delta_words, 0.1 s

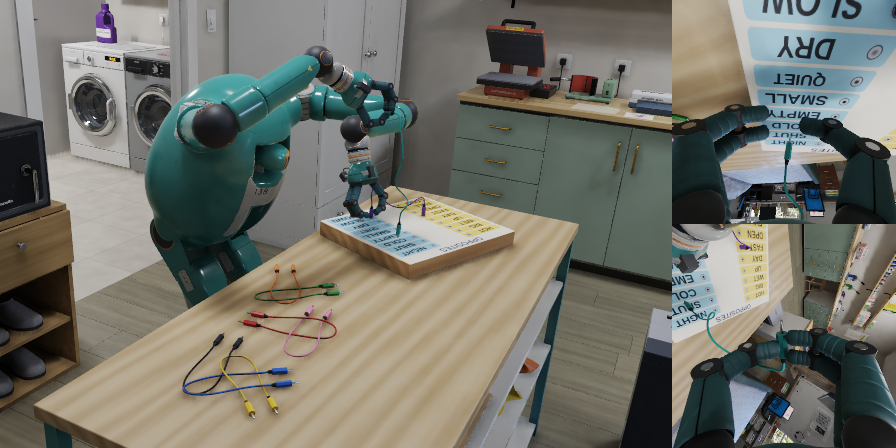R 150 329 1654, 77 53 35, 36 -82 45, 5, tips 0 -13 130, 12 10 131, -12 10 131. L 125 612 1686, 24 93 -28, 77 0 64, 29, tips 0 24 130, 12 -22 131, -12 -22 130. Base. Camera 705, 2 35 94, 100 -6 0

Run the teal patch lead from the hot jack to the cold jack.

R right 0 close 5t500516489i500486491m500487492 L close 1t500499500i500500500m500499500 B500500500
